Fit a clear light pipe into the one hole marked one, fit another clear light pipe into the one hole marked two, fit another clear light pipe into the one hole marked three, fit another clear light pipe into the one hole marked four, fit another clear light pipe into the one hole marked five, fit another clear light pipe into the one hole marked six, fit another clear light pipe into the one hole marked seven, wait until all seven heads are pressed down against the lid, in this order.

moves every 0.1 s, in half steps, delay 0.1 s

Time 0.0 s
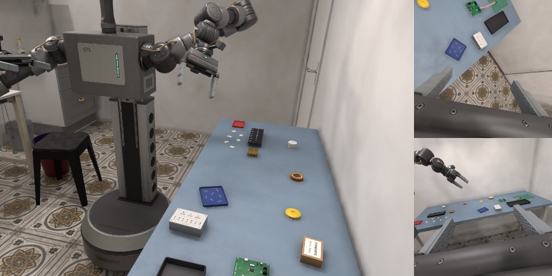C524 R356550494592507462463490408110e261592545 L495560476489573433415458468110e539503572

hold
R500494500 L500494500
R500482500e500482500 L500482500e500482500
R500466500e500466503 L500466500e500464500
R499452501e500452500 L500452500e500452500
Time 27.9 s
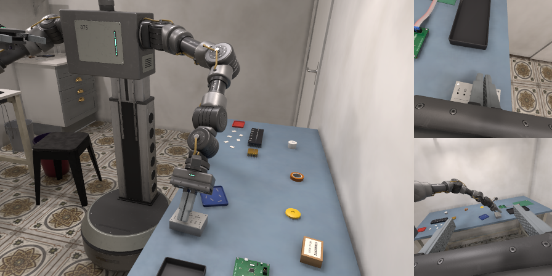C524 R356527494592507462463490408110e261569546 L490625396478571433405500531003e517539493

L488500530487500505500
L487500534485500505500
L490502529487500505500
L492504520492500503500
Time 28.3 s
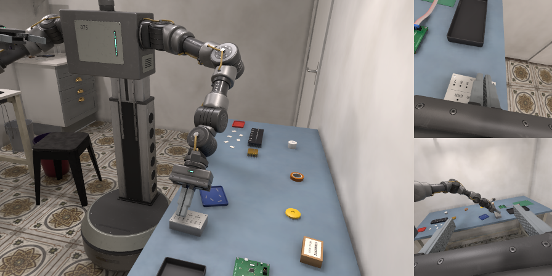C524 R356527494592507462463490408110e261569546 L488625401476565427405500531003e522540499

L495506512
hold
hold
hold
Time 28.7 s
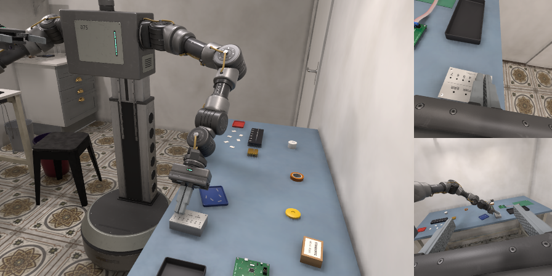C524 R356527494592507462463490408110e261569546 L487625403476563426405500531003e523541500

hold
L500500500496500502500
L500502500
L501504501
hold
L499504501
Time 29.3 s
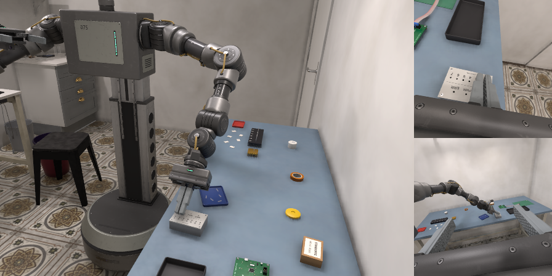C524 R356527494592507462463490408110e261569546 L487626403475561425405500531003e523542500

hold
L500504500
L500504500
L500504500
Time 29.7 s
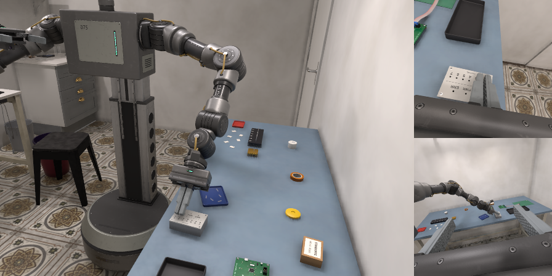C524 R356527494592507462463490408110e261569546 L487626404475561425405500531003e523542500

L500504500
L500504500
L500504500
L500504500
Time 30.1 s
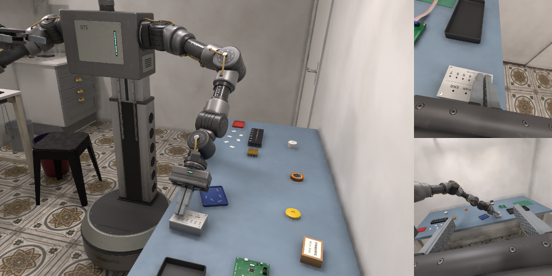C524 R356527494592507462463489408110e261569546 L487627404475561425405500531003e523542500

hold
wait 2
L500502500500500500514
L500502500500500500510
hold
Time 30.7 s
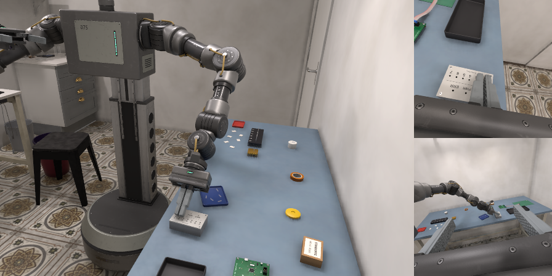C524 R356527494592507462463490408110e261569546 L487627403475561425405500531009e522543500

hold
L499498499501500499500
L500490497513502495500
L501482496527502492500
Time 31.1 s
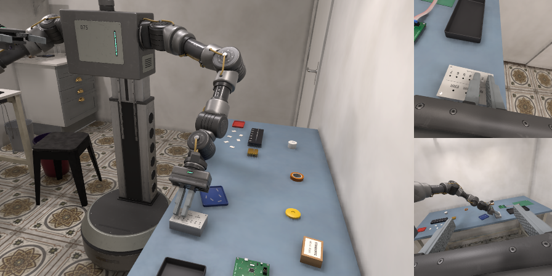C524 R357527494592507462463490408110e261569546 L487627404475563427405500532013e522541499

L507484493532500489500
L511494494535500489500e466462463
L510504495535500489500e454470455
L505508494532498489500
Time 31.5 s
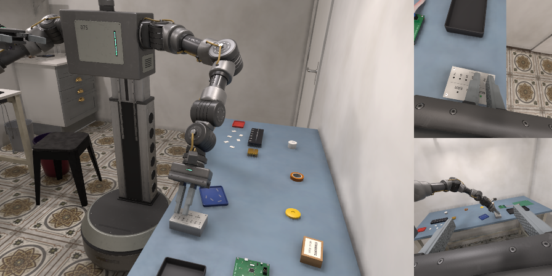C524 R356527494592507462463489408110e261569546 L489625402480580443405500532013e516534492

L501512499521498492500
L500512500
L500514503504500498500
L501516501
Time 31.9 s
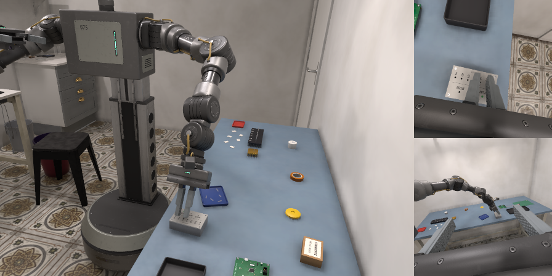C524 R356527494592507462463489408110e261569546 L489627402484585451405500531013e512534488

L501516501
hold
hold
hold
L503492508503498500496
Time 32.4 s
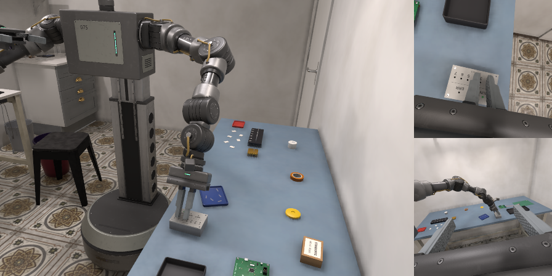C524 R356527494592507462463489408110e261569546 L489628402484586451405500531013e511534488

L512478519507492498500
L529472546514476497500
L545480572524462495500
L553490587532450495500
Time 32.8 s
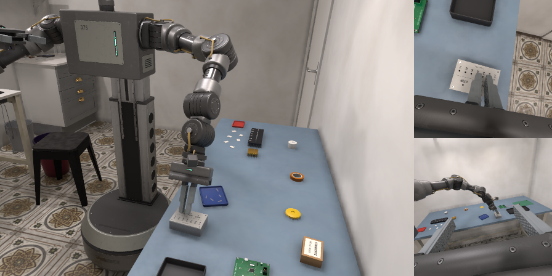C524 R356528494592507462463490408110e261569545 L493624408490589456402499521007e516529491

L554500586538444497500
L554510583540442501500
L554518586541442505500
L554526588539444508500
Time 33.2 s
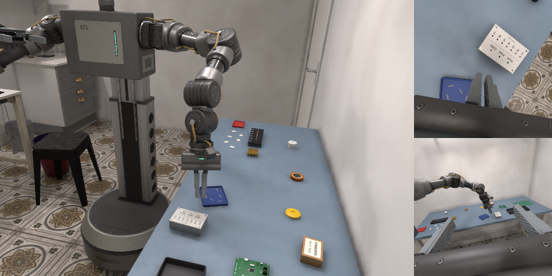C524 R356528494592507462463490408110e261569546 L504625425503598478401499484007e517527492

L554532588534450510500e507512510
L547534576523464508500
L533528555512480505500
L515518531506490503500
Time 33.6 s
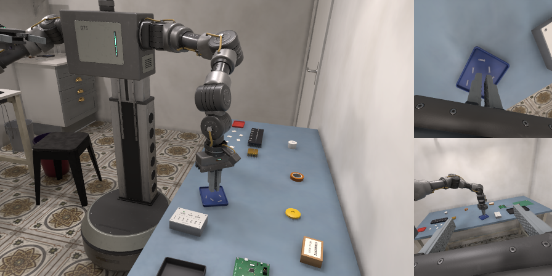C524 R356527494592507462463489408110e260569545 L514631441501600498411500455007e520530495

L506508511
hold
hold
hold
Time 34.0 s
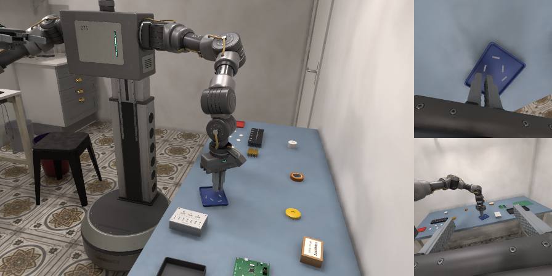C524 R356527494592507462463490408110e260569545 L515632443500600500412500452007e521531496

L501500499
L503502494
L504504493
L503506494
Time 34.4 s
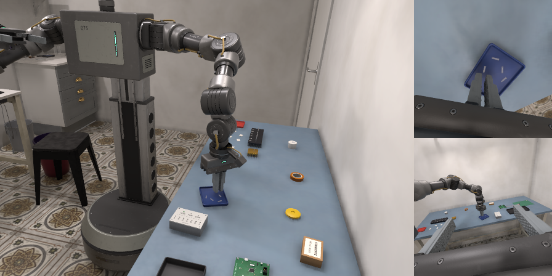C524 R356527494592507462463490408110e260569545 L515633442500600500412500453007e520531495

L503508497
L501510499
L500512500
L500510500
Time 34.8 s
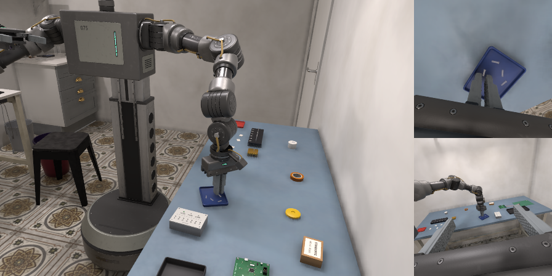C524 R356527494592507462463490408110e260569545 L516635442500600500412500453007e519532494

L499506499
L499504499
hold
hold
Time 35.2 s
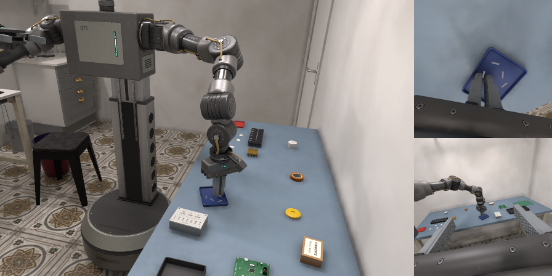C524 R356527494592507462463490408110e260569545 L515636442500600500412500453007e519533494

hold
L501500501
L501500501500500500493
hold
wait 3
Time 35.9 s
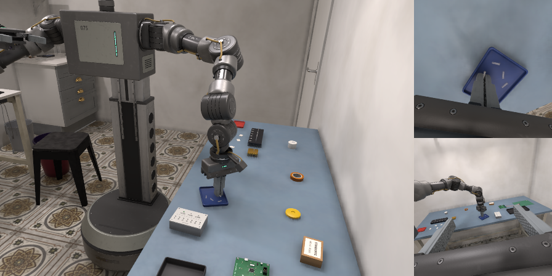C524 R356527494592507462463490408110e260569545 L516636442500600500412500453001e519533494

hold
L500492500500500500509
L499486501500504500500
L499484501500520500500
L499488501500538500509
L499498501500548500509
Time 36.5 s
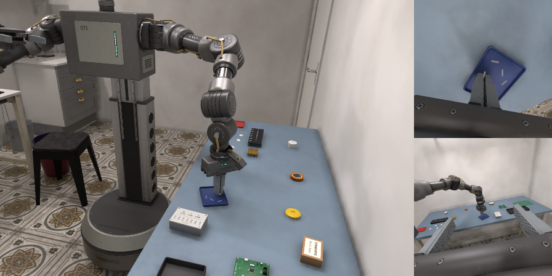C524 R356527494592507462463490408110e260569545 L516634442500600500408500460002e519531495

L497506503500546500509
L499510501500530500509
L499508501500512500509e500510500
L500508500500502500509
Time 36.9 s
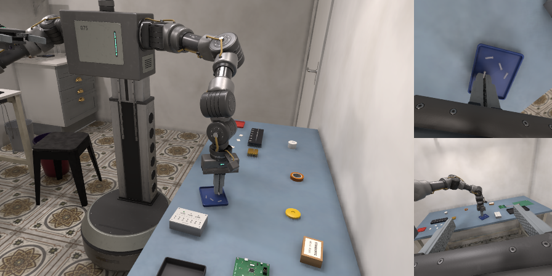C524 R356527494592507462463490408110e261569545 L515635442500600500401500485002e519531494

L501506501
L500504500500500500509
hold
hold
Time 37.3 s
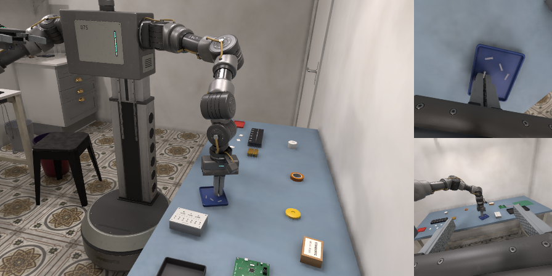C524 R356528494592507462463490408110e261569546 L515636442500600500401500486002e519532494

hold
L500500500500500500515
L500500500500500500507
hold
hold
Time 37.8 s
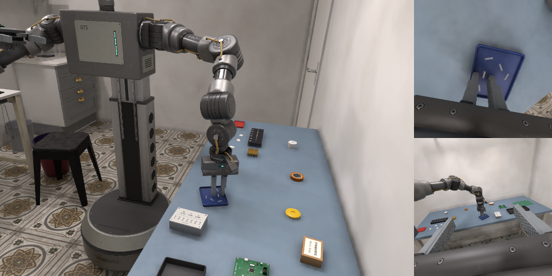C524 R356527494592507462463490408110e261569546 L515636442500600500401500486014e519533494

hold
hold
L500494500
L500486500
L500480503
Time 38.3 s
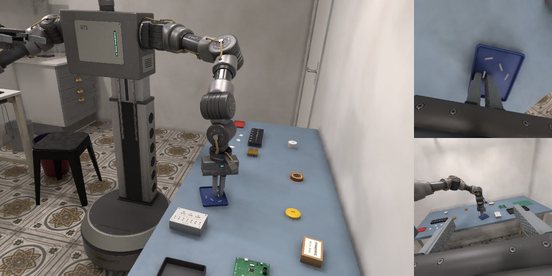C524 R356527494592507462463490408110e261569546 L515635442500600500401500485009e519532494

L499482510
L498488511
hold
L499498501
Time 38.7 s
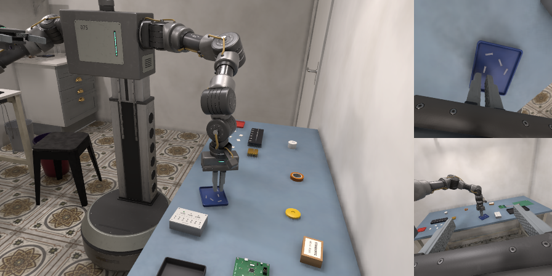C524 R356527494592507462463489408110e261569546 L515632444500600500401500486009e521530496

hold
hold
L501502487
L503502476
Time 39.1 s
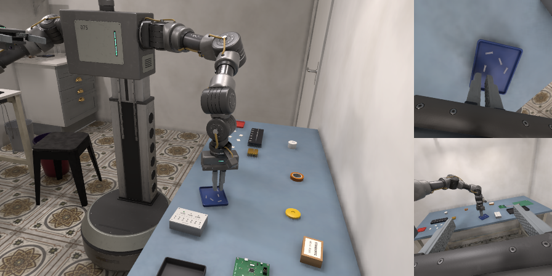C524 R356528494592507462463490408110e261569546 L515632444500600500401500485009e520530496

L505506472
L503508476
L502508486
L501508493
